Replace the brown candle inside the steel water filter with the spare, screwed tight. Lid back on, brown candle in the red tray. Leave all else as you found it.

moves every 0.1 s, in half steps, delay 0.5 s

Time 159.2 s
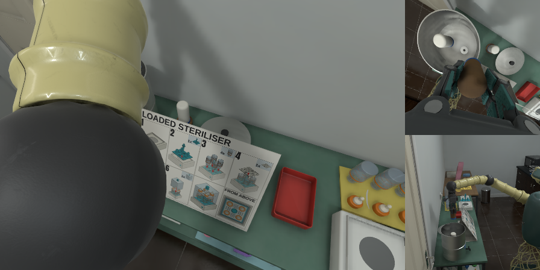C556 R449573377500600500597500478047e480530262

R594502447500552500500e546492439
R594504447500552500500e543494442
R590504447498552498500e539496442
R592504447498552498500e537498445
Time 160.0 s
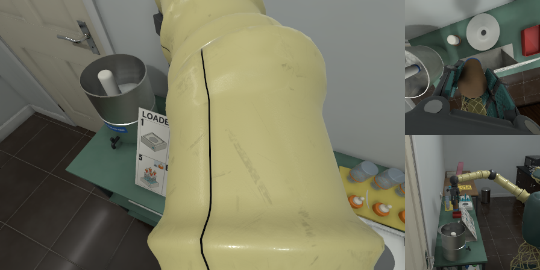C556 R491576354499600501551501414047e506526234

R590502447498552500500e524502452
R592502447498552500500e522504455
R592502447500552498500e520504455
R592504447500552498500e518504457
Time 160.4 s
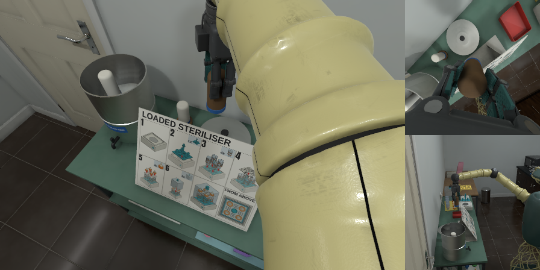C556 R511577342500600500514501401047e514526222

R592502447500552498500e517506461
R592502447500552498500e518508465
R588506448500552498500
R584512452500552500500
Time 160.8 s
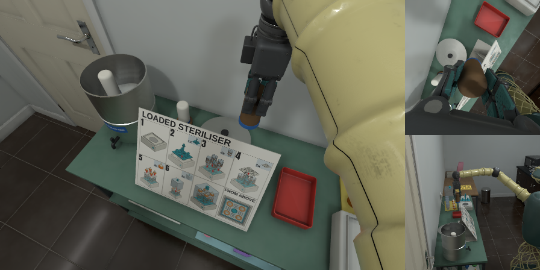C556 R532578330499600500474500403047e520527211

R575520456498552500500
R566530463498552498500e514518482
R554542468500552498500e516520482
R547552473500552498500e512518484
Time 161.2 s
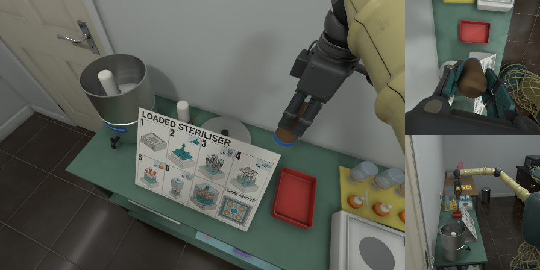C556 R552579319500600500439500421047e524529202

R536562479500552498500
R524574485500552498500
R515586488500552500500
R507594493500550500500e514528496
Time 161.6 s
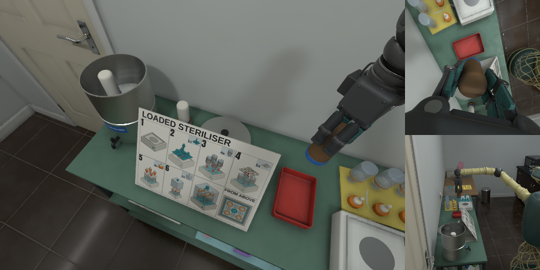C556 R569584309500600500413499451047e527531197

R502594498500548498500e512530500
R498588500500544498500e509526505
R496566501500534500500
R496542499500522500500
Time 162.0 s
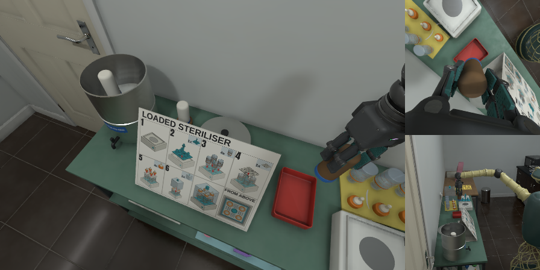C556 R578598304500600500401500490047e530535194

R498520498502512500500
R498506500502506500500
hold
R498496500
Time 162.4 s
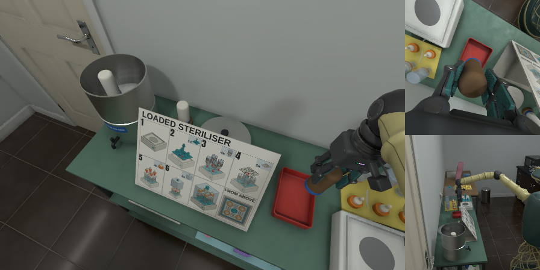C556 R580619304500600500403500526047e532541195

hold
hold
hold
R496496501
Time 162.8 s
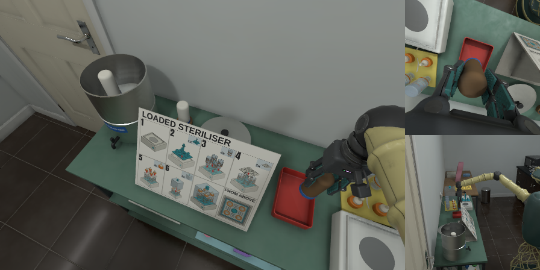C556 R579626303500600500407500537047e533543195

R496494501
hold
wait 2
R498502502502500498500
R499508504508500497500
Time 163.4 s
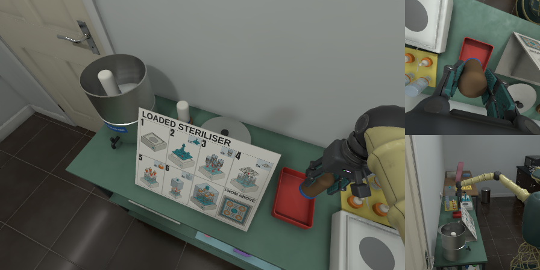C556 R579626304500600500407500537047e533543195

R501518508515500494500
R504526512523500491500
R504534514529500488500
R502538518534502485500e519524445
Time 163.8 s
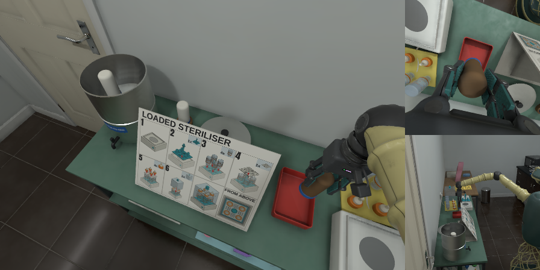C556 R579625304500600501407500537047e533543195

R502540518536502485500
R502542516535500487500
R502544514531500490500
R502544512525500491500
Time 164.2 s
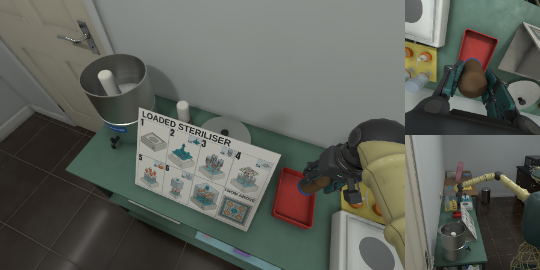C556 R580630306506599513407500537047e534544190

R501546508515500494500
R499546504508500497507e506522501
R498544500e506522503
R497534496
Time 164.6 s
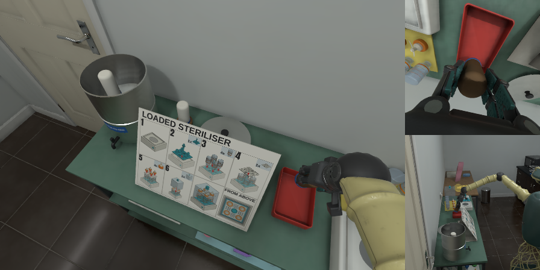C556 R581640310515592537407500538047e538549180

R494522489498500500500
R489514481496500501500
R489514475494500503500
R488518473492500503500
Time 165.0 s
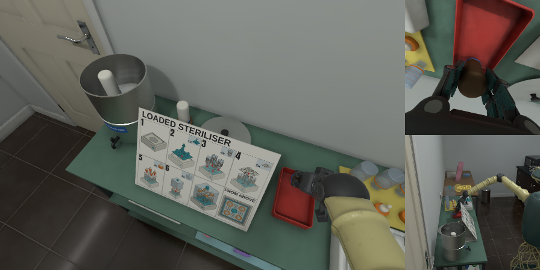C556 R581650311519587546408500538047e539553178

R489520475491500505500
R489522479491500505500
R489524481492500503500
R489524481492500503500
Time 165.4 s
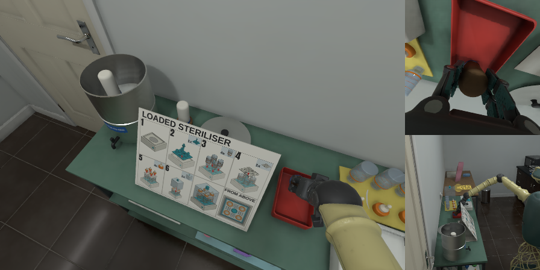C556 R580654309519587545408500538047e540555177

R492524483492500503500
R492522485492500503500e503510504
R495518491492500503500e503512504
R495512495e503510504
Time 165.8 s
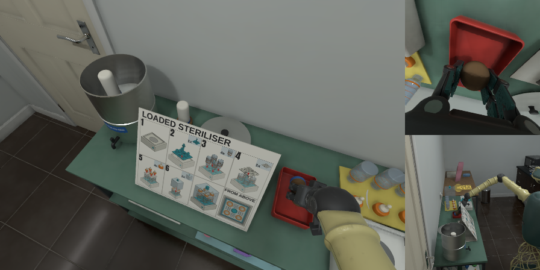C556 R578658303517590540408500539048e540555175

Re500502502
R498502498
hold
hold
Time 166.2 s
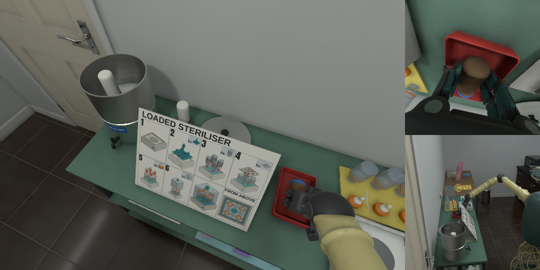C556 R577663300515592536408500539048e540556175

R498500500498500500517
hold
hold
hold
R498494500
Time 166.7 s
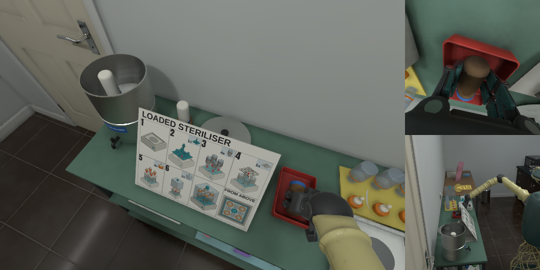C556 R577664299515593535408500538048e540557175

R498486500
R498472500
R500456500
R500438500
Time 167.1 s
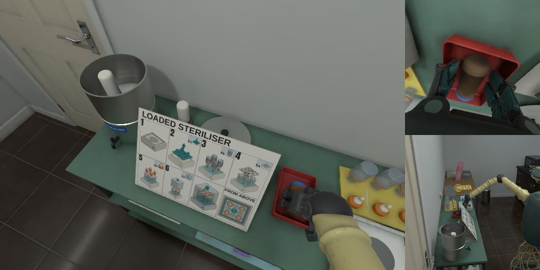C556 R577664299515593534408500538065e540557176

R498422500e495478476
R498408502
R500402500
R498394502e491470479
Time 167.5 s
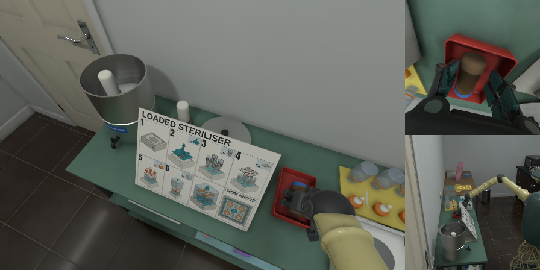C556 R576662299515593534408500539065e540555175

R498392502
R500390502
R500392502
R497396505500498500500e489472491
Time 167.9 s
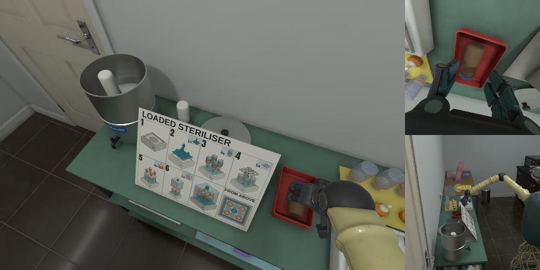C556 R576646299515593534408500538065e539550170

R493400505e489476495
R489410510498496500500e489474506
R482422519498492500500
R473438526496488501500
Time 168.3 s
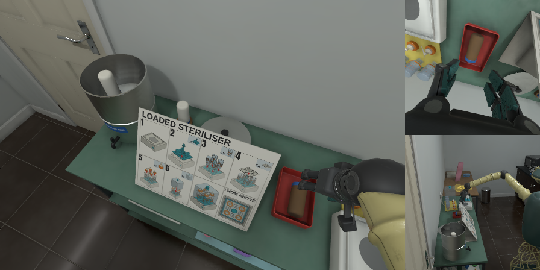C556 R577622299515593534408500538065e536543166

R466454531496484503500
R459470540496480503500
R452484547494476501500e494492545
R443500554494472501503e495498553
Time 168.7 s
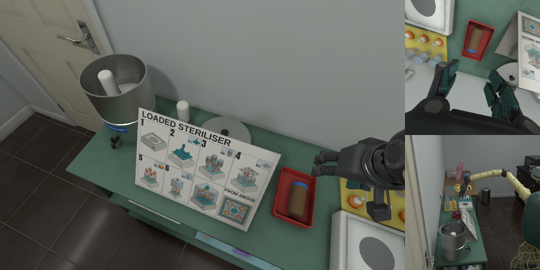C556 R575601300514593534407500537065e534537165

R432512562494468501500e492498562
R428522564492466501500e491502570
R426528566492464501500e490504574
R425532569492464501500e488508578
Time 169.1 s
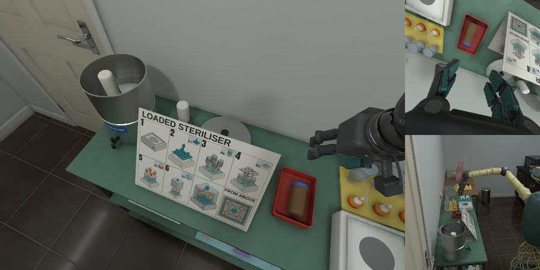C556 R568590307509594534403500525065e531532172

R425532569492464499500e485510581
R425532571492462499503
R425532569494462499500
R425532569494464497500
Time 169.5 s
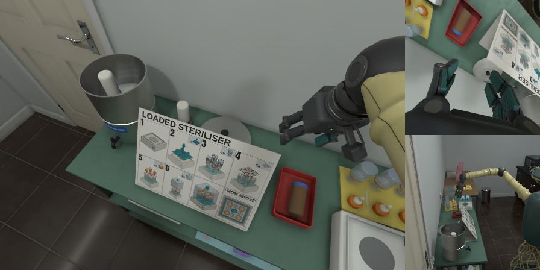C556 R555592320501596529400500502068e530531185

R425532569494464497500e473518584
R425530569494464497500e471522585
R427532568493464495500e463520588
R427532568493464495503e459522586
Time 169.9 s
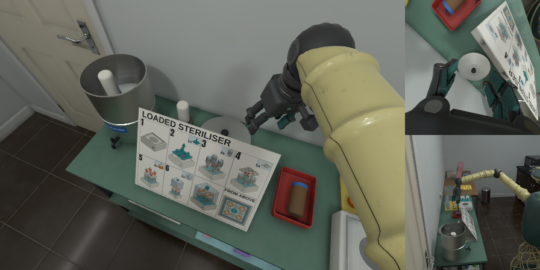C556 R538600335494597522403500474071e526533203

R425532571495464495503
R425532571495464495500
R427532568495464495500
R425532569495462495500e443532582
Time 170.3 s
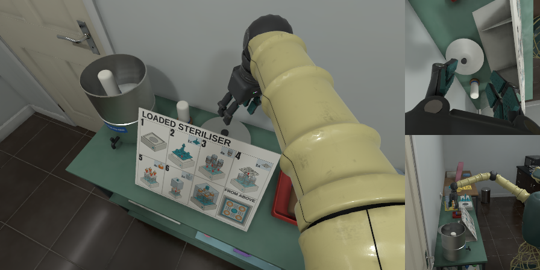C556 R522607350491599514414500448071e520536222

R425532571497462492500e440538581
R427534570497464492500
R425532571497464492500
R434538561499464492500
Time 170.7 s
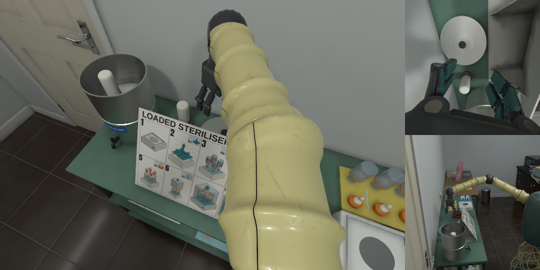C556 R506614365492599507432499427074e509541242

R451550543501466494500
R475544524501476496500
R491522509
hold
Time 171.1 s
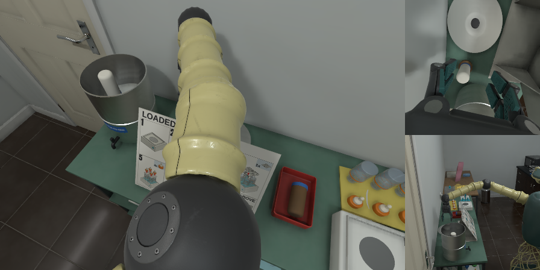C556 R490621380496600501455499411074e495549260

hold
hold
hold
hold
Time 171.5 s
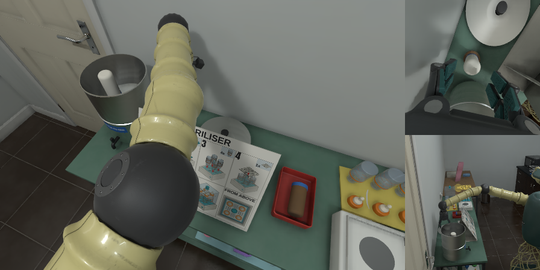C556 R479631390500600499478499403074e484556271

R502500500
hold
hold
hold
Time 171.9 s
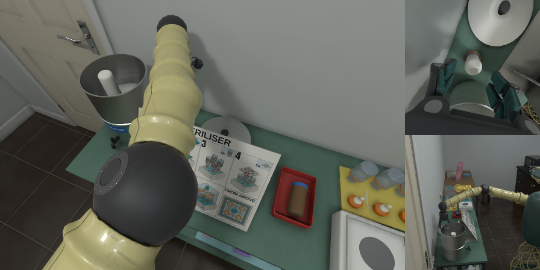C556 R478631391500600500478500402074e484556272

hold
R500504500
R500510500500498500497
R500520498e506514501
